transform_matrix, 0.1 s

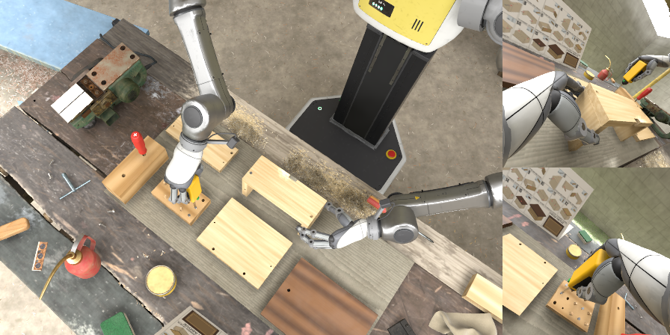R 767 -169 996, 2 1 -100, 100 9 2, 35, tips 14 24 134, 26 75 136, 8 76 135, -12 46 61. L 598 116 891, -2 -94 -33, -100 2 0, 85, tips 10 0 134, 25 -103 137, 7 -100 136, -10 -100 132. Base. Camera 999 182 2055, -33 -23 -92, -61 79 2
right matrix: -0.095 0.995 0.017 0.767 0.995 0.094 0.011 -0.169 0.009 0.018 -1.000 0.996; gripper: 0.035; thumb: 0.014 0.024 0.134; index: 0.026 0.075 0.136; middle: 0.008 0.076 0.135; ring: -0.012 0.046 0.061
left matrix: -0.006 -1.000 -0.018 0.598 -0.330 0.018 -0.944 0.116 0.944 0.000 -0.330 0.891; gripper: 0.085; thumb: 0.010 0.000 0.134; index: 0.025 -0.103 0.137; middle: 0.007 -0.100 0.136; ring: -0.010 -0.100 0.132
base: 0.000 0.000 0.000

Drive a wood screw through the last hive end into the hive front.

right matrix: -0.094 0.995 0.016 0.766 0.996 0.094 0.011 -0.169 0.010 0.017 -1.000 0.992; gripper: 0.020; thumb: 0.020 0.068 0.116; index: 0.023 0.051 0.128; middle: 0.006 0.053 0.126; ring: -0.011 0.046 0.060
left matrix: -0.007 -1.000 -0.018 0.599 -0.332 0.019 -0.943 0.116 0.943 0.000 -0.332 0.891; gripper: 0.070; thumb: 0.003 -0.048 0.128; index: 0.025 -0.087 0.139; middle: 0.006 -0.082 0.135; ring: -0.010 -0.092 0.132
